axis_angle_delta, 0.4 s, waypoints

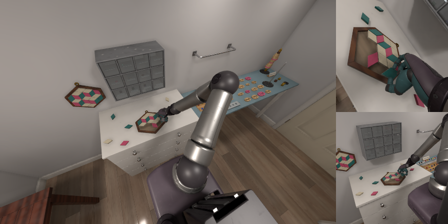R 517 -59 36, 0 0 -100, 89 46 0, 17, tips 17 24 107, 17 69 108, 6 44 66, -10 41 59, -22 41 53. Base. Camera 12 121 796, 57 -26 -78, -42 -91 0

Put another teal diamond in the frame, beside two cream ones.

position: 0.2 0.3 -0.4; rotation: 0.16 -0.06 0.99 2.3; gripper: 0.2; thumb: 0.0 0.2 -0.1; index: 0.1 -0.4 -0.1; middle: 0.0 0.0 0.1; ring: 0.0 0.0 0.0; little: 0.0 0.0 0.0
base: 0.0 0.0 0.0
